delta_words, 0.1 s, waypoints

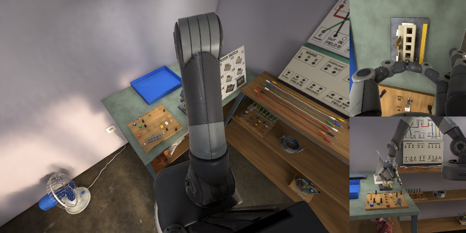R 96 757 626, 5 96 27, 63 17 -76, 3, tips 0 -16 158, 30 98 175, 0 11 160, -30 109 170. Camera 829, 0 82 57, 100 0 0

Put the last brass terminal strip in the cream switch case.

R left 11 up 5 near 7 tipaway 0 close 3t500505497i500500500m500493496r500501500
